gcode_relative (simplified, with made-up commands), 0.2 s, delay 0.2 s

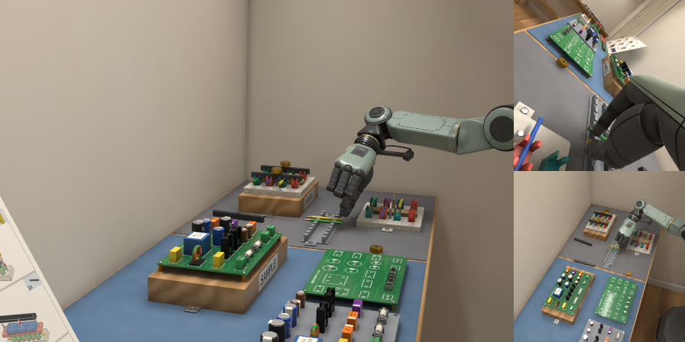R 673 -88 894, 24 24 -94, 11 96 27, 1, tips 20 42 149, 21 70 150, 8 52 90, -13 48 80. Base. Camera 399 1483 1320, 30 -93 -21, -95 -31 2

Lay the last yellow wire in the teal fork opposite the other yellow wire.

G91 G1 X0.5 Y1.4 Z-2.3 A0.0 B0.0 C0.0 S0.3
